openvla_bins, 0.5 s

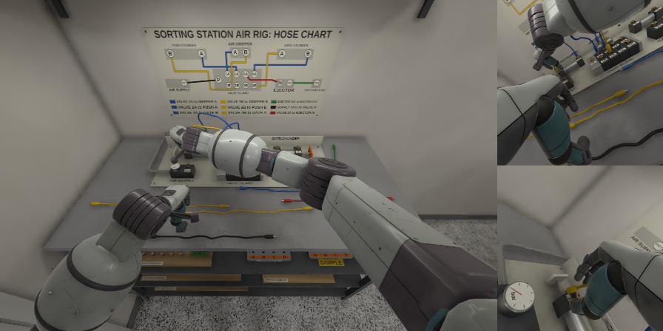R -295 -90 908, -9 31 95, -65 -73 18, 35, tips 21 30 153, 33 86 155, 9 86 154. L -209 162 654, 0 67 74, 10 74 -67, 35, tips 23 -20 140, 23 -96 142, 9 -54 93. Base. Head 0 45. Camera 665, 0 -71 -71

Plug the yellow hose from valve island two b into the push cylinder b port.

128 128 129 128 128 128 75 128 128 128 128 128 128 128 128 128 128 128 128 128 128 128 75 128 128 128 128 128 128 128 128 128 128 128 128 128 128
